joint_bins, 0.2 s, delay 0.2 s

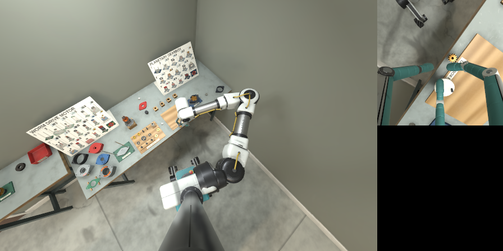R joints 99 45 -105 130 86 -79 62, 463 -116 56, 0 0 -100, 91 41 -1, 28, tips 0 -21 200, 18 11 200, -18 10 199. Torso joints 312. Base. Camera 87 -26 1011, 34 -12 -93, -33 -94 0

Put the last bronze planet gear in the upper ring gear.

127 127 127 128 125 128 132 41 128 128 128 128 128 128 128 128 128 128 128 128 128
